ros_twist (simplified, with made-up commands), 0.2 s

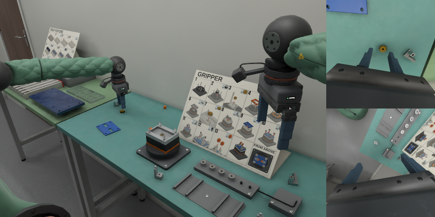R 571 -352 1153, 0 0 -100, 87 50 0, 110. L 947 393 901, -1 0 -100, 57 82 0, 44. Camera 6 -388 1487, 77 44 -46, 47 -88 -5

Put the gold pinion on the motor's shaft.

right_twist: {linear: {x: 0.001, y: 0.001, z: 0.000}, angular: {x: 0.00, y: 0.00, z: 0.00}}
right_gripper: {position: 0.110}
left_twist: {linear: {x: 0.017, y: 0.030, z: -0.027}, angular: {x: 0.01, y: 0.00, z: 0.11}}
left_gripper: {position: 0.044}
